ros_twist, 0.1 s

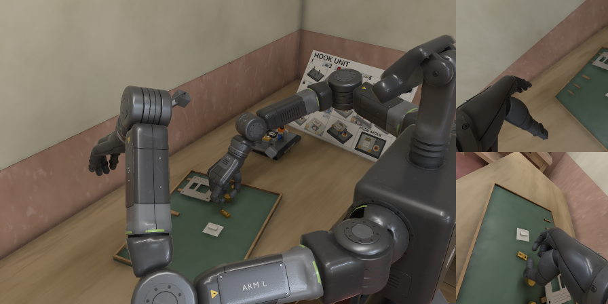R 480 24 59, 0 0 -100, 19 98 0, 9, tips 18 30 106, 18 64 108, 6 43 74, -10 40 66, -22 39 60. L 480 335 325, 0 0 -100, -100 0 0, 96, tips 15 12 123, 21 -106 124, 4 -106 125, -13 -107 122, -28 -104 102. Base. Camera -126 750 845, 53 -65 -55, -78 -63 -1

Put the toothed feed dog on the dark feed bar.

right_twist: {linear: {x: -0.004, y: 0.018, z: -0.068}, angular: {x: 0.00, y: 0.00, z: 0.00}}
right_gripper: {position: 0.008}
right_thumb: {thumb_x: 0.000, thumb_y: 0.000, thumb_z: 0.000}
right_index: {index_x: 0.000, index_y: 0.000, index_z: 0.000}
right_middle: {middle_x: 0.000, middle_y: 0.000, middle_z: 0.000}
right_ring: {ring_x: 0.000, ring_y: 0.000, ring_z: 0.000}
right_little: {little_x: 0.000, little_y: 0.000, little_z: 0.000}
left_twist: {linear: {x: 0.000, y: 0.000, z: 0.000}, angular: {x: 0.00, y: 0.00, z: 0.00}}
left_gripper: {position: 0.096}
left_thumb: {thumb_x: 0.000, thumb_y: 0.000, thumb_z: 0.000}
left_index: {index_x: 0.000, index_y: 0.000, index_z: 0.000}
left_middle: {middle_x: 0.000, middle_y: 0.000, middle_z: 0.000}
left_ring: {ring_x: 0.000, ring_y: 0.000, ring_z: 0.000}
left_little: {little_x: 0.000, little_y: 0.000, little_z: 0.000}
cmd_vel: {linear: {x: 0.000, y: 0.000}, angular: {z: 0.00}}
